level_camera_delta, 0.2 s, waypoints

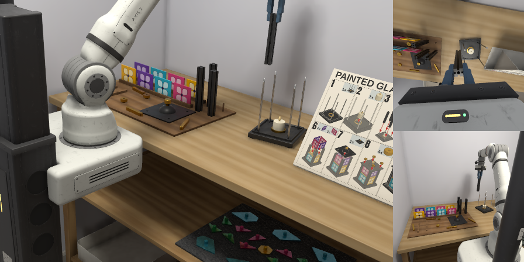R 259 258 1545, -1 100 1, 87 1 -49, 20. Base. Camera 626, 2 39 92, 100 -6 0

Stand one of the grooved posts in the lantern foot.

R505505497499499499489 B500500500
